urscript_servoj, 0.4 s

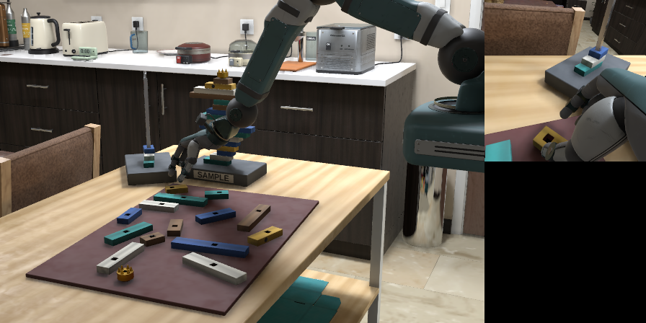R joints -2 58 95 -21 47, 726 63 54, 30 45 -84, 84 -55 0, 23, tips 15 20 124, 16 74 125, 6 43 74. Torso joints 688. Base. Camera -113 1377 526, 43 -86 -27, -90 -44 -1
servoj([-0.0419, 1.0110, 1.6601, -0.3702, 0.8197])
rq_move(193)
set_thumb([0.015, 0.020, 0.124])
set_index([0.016, 0.074, 0.125])
set_middle([0.006, 0.043, 0.074])
set_torso([0.688])
set_base([0.000, 0.000, 0.0000])

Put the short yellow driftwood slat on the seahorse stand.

servoj([-0.0493, 1.0299, 1.6353, -0.3655, 0.8283])
rq_move(190)
set_thumb([0.014, 0.019, 0.124])
set_index([0.015, 0.075, 0.125])
set_middle([0.006, 0.044, 0.074])
set_base([0.000, 0.000, -0.0004])
